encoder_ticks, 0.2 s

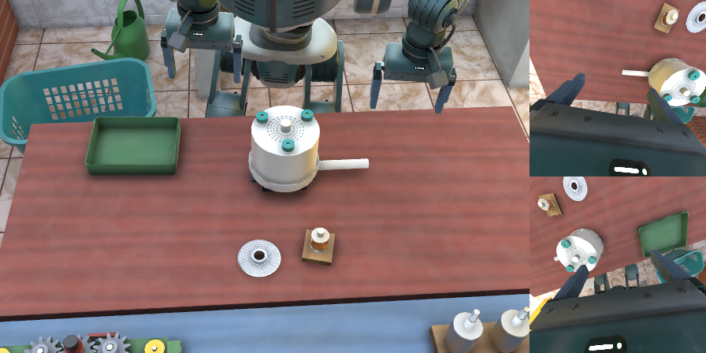R joints 125 32 -96 100 -59 97 -112, 404 -107 321, 0 0 -100, 0 -100 0, 110. L joints -27 133 39 109 127 -82 40, 403 270 280, 0 0 -100, 0 -100 0, 110. Torso joints 354. Base. Camera 1220 71 1053, -62 -5 -78, -9 100 1
3465,2412,953,3183,1376,3152,777,110,1744,3558,2489,3283,3491,1112,2502,110,354,0,0,2048

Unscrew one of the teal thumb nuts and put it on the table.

3467,2415,954,3187,1376,3152,778,110,1747,3558,2489,3286,3491,1112,2505,110,354,20,15,2040
